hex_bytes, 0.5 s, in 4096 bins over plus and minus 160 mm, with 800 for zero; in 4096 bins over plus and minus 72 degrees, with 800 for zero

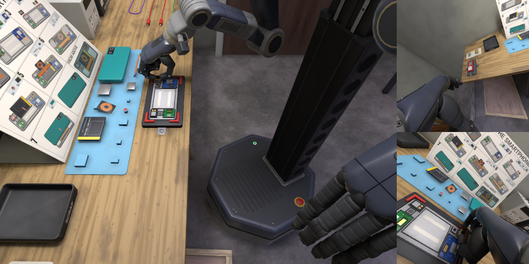R -125 543 598, 0 100 -1, -100 0 0, 4, tips 18 33 107, 18 58 108, 7 45 64, -10 42 58, -22 42 52. L 168 304 116, 0 100 0, 89 0 45, 96, tips 15 12 123, 21 -106 124, 4 -106 125, -13 -107 122, -28 -104 102. Base. Camera 1420, -1 81 59, 100 1 0

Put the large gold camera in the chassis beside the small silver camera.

7EC804819800800800FFF8008008008008008008008008008008008008008008008067FE7FF800800800000800800800800800800800800800800800800800800800800800800
